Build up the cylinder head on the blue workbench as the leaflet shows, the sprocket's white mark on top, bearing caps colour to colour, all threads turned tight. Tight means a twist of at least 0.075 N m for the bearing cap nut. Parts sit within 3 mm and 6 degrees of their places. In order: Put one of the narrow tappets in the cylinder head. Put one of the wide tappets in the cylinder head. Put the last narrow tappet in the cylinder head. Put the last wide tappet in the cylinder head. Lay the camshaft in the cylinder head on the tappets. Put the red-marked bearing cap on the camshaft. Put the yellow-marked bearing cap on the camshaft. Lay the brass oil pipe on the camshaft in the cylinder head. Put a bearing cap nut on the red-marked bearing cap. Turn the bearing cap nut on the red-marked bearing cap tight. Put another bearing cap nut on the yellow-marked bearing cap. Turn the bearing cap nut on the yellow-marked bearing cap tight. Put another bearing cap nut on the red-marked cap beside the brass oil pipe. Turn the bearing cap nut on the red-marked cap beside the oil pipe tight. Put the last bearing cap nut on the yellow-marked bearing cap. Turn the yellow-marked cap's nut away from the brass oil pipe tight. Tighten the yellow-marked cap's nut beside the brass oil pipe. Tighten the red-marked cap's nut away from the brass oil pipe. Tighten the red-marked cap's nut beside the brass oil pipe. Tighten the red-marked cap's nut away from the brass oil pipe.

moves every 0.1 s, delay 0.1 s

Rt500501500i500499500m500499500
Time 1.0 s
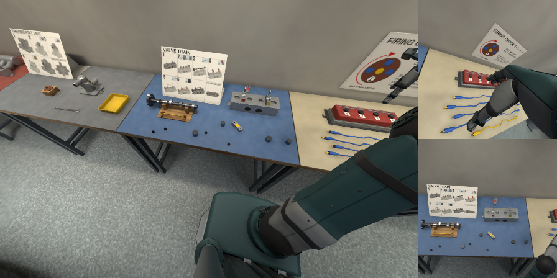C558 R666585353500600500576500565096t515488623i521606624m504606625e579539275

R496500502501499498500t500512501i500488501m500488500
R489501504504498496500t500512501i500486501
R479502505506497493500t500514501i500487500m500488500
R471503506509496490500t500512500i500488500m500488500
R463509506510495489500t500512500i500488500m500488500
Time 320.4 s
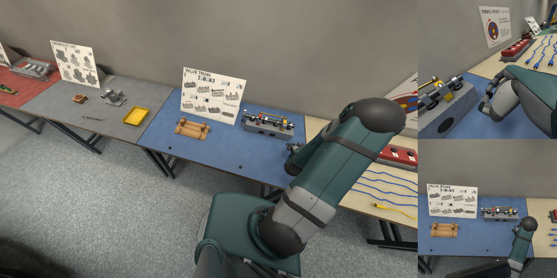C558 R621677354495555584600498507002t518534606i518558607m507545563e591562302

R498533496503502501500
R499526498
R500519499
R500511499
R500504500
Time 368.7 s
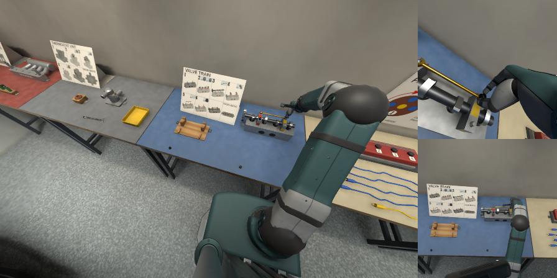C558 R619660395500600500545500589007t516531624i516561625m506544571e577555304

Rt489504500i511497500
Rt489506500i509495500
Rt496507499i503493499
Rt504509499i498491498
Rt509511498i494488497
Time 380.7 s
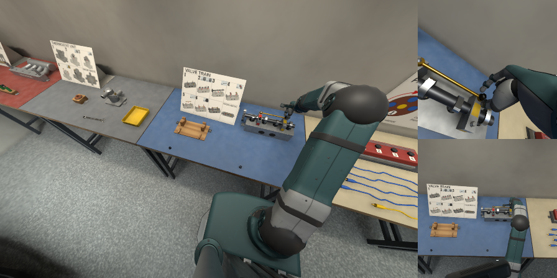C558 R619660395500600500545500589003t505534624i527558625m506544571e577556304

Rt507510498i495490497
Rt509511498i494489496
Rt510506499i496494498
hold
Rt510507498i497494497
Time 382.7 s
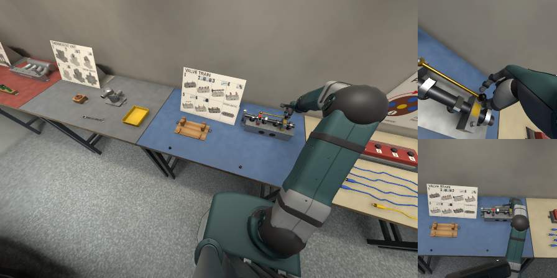C558 R619660395500600500545500589001t504535624i527557625m506544571e577556304

Rt509511498i494489497
Rt510507499i495493498
hold
hold
Rt509508497i497493496
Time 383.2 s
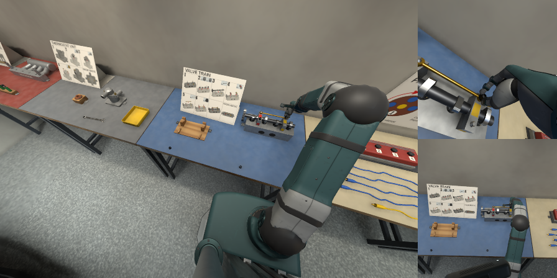C558 R619660395500600500545500589000t508537624i523554625m506544571e577556304

Rt510509497
Rt510510496i497492496
Ri497491496
Rt509511496
Rt509511496
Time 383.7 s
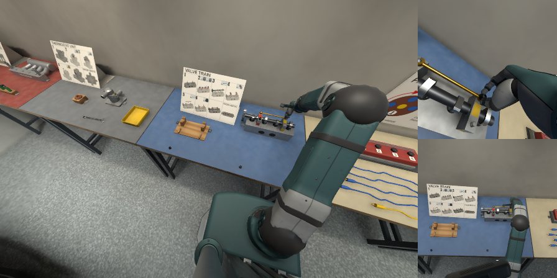C558 R619660395500600500545500589000t510535624i519556625m506544571e577556304

Rt507499500i498502500
Rt506496500i498505500
Rt505495500i498505500
Rt499497500i501503500
Rt493500500i506500500
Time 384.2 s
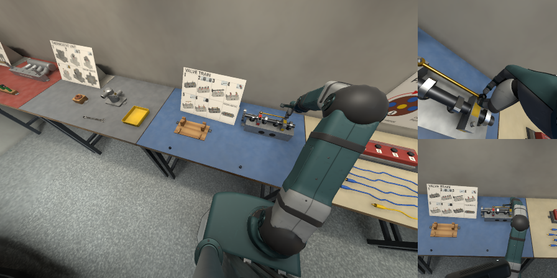C558 R619660395500600500545500589007t516531624i516561625m506544571e577556304

Rt489504500i510497500
Rt489506500i510495500
Rt495507500i505494500
Rt503509499i499492498
Rt508511498i495489497
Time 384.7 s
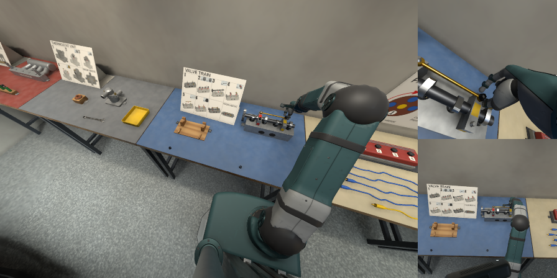C558 R619660395500600500545500589000t504536624i527556625m506544571e577556304

Rt509511498i495489497
Rt510507499i496493498
hold
Rt509508497i496493496
Rt509509497i496492496
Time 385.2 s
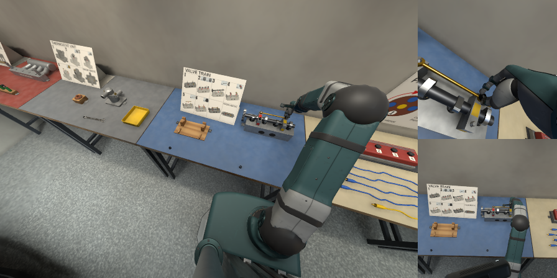C558 R619660395500600500545500589000t508537625i524555625m506544571e577555304

Rt509509496i496491496
Rt510510496i497491496
Rt510511496i498490496
Ri498490496
hold
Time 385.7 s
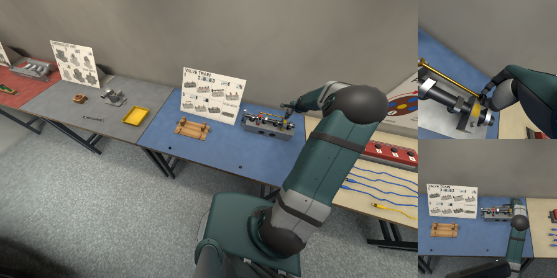C558 R619660395500600500545500589000t511535624i518556625m506544571e577556304

Rt506498500i498503500
R501500499t505495500i499506500
Rt503496500i500505500
Rt496498500i505502500
Rt491502500i510499500
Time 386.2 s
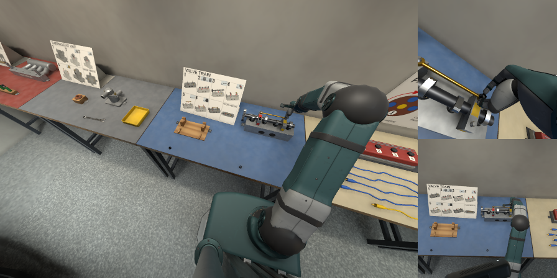C558 R619660395500600500545500589008t515530624i516562625m506544571e577556304

Rt489505500i511495500
Rt492507500i507494500
Rt499508499i501492499
Rt506510499i496490498
Rt509511498i494489496
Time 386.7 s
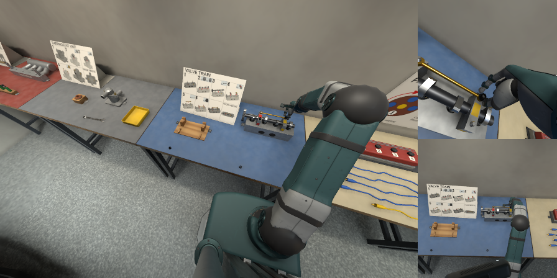C558 R619660395500600500545500589000t505537624i527554625m506544571e577556304

Rt510507499i495493497
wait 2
Rt508508498i498493497
hold
Rt508509497i497492497
hold
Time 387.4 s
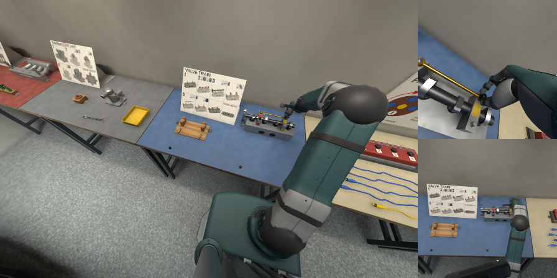C558 R619660395500600500545500589000t509536625i523555625m506544571e578556304

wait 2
Rt504510497
Rt501503498i500498498
Rt498497499i502504499
Rt499496500i502505500
Rt501496500i500505500
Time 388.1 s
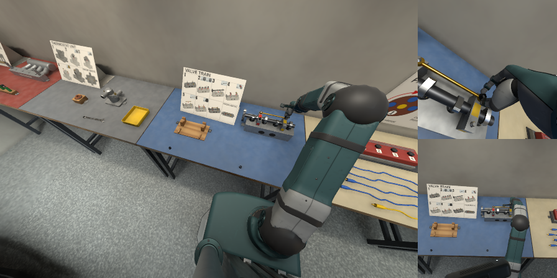C558 R619661395500600500545500589001t510534624i522557625m506544571e578556304

Rt503497500i496503500
Rt505498500i494502500
Rt501500500i499500500
Ri500501500m500500501
Rt502500501i497501501m500499504
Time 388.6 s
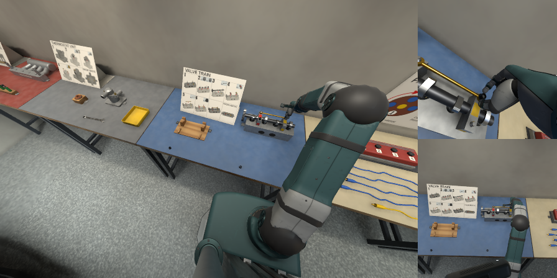C558 R619660395500600500545500589008t512530624i519562625m506544571e577556304

Ri497501501
R500500500501499499500t503498500i497502500
R499500499504497495500t501498500
R498499498506494492500i499502500
R498499498503493492500
